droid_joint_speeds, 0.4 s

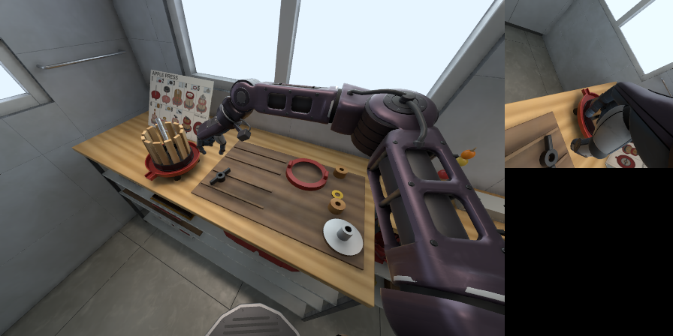R joints 105 18 -99 83 118 -47 -35, 525 98 212, 17 6 -98, 1 100 7, 22, tips 12 15 105, 13 64 106, 5 36 62, -8 34 56, -18 32 50. Torso joints 602. Base. Camera 133 -4 526, 71 -3 -70, -4 -100 0

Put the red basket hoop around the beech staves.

[-0.15, 0.65, -0.05, 0.31, 0.04, 0.15, -0.20, 0.71, 0.000, 0.000, 0.000, 0.000, 0.000, 0.000, 0.000, 0.000, 0.000, 0.000, 0.000, 0.000, 0.000, 0.000, 0.000, -0.002, 0.000, 0.000, 0.000]
